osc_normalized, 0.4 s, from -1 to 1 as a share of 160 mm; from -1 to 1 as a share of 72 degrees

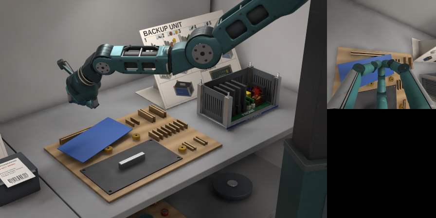R 411 541 158, 64 -5 -77, 8 -99 13, 1, tips 0 -9 153, 8 5 153, -7 4 153. Base. Camera -926 557 816, 87 -17 -46, -19 -98 -1

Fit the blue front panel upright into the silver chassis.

[-0.036, -0.119, -0.006, 0.089, 0.000, -0.022, 0.43, 0.000, -0.130, 0.002, 0.114, 0.063, 0.000, -0.117, 0.069, 0.000, 0.000, 0.000, 0.000]
